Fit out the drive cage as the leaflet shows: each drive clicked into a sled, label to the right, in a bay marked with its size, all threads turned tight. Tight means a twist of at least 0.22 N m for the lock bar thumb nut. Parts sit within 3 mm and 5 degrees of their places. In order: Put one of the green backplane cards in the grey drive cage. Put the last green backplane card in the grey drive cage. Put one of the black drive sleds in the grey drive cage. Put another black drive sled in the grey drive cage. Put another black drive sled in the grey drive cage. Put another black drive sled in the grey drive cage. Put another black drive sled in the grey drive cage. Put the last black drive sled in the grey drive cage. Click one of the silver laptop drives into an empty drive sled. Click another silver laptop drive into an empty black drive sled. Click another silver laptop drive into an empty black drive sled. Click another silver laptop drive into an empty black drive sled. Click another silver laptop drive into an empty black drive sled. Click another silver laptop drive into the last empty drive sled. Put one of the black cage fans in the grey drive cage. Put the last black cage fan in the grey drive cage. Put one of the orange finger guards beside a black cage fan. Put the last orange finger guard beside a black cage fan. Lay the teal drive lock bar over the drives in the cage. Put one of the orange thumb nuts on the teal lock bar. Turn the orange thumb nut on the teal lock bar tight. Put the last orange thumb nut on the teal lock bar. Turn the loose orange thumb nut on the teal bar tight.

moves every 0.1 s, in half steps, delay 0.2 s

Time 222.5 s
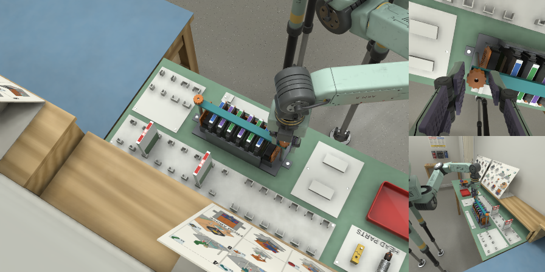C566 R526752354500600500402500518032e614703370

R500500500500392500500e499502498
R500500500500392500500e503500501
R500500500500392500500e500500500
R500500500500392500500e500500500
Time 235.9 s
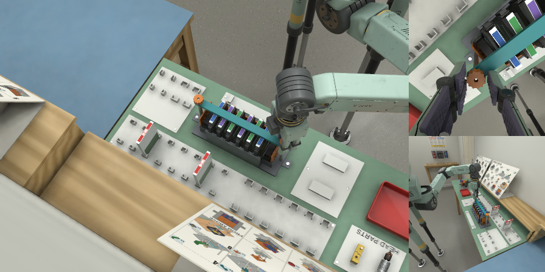C566 R526752354500600500468500595032e613714365

hold
R500500500500454500500
R500500500500408500500
R502500499500392500500e509448528
R502498499500392500500e507454524
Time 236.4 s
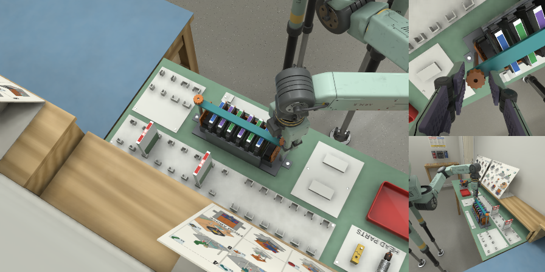C566 R526752354500600500446500584032e613712365

R500498500500394500500e502482511
R500500500500392500500e503502501
R500502500500390500500e502498503
R500500500500392500500e502502499
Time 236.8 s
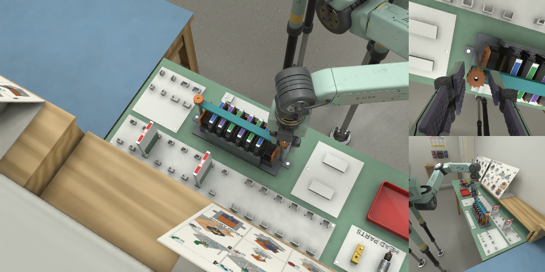C566 R526752354500600500402500518032e614704370

R500500500500390500500e503500501
R500500500500392500500e503500501
R500500500500392500500e502504499
R500500500500390500500e501498502
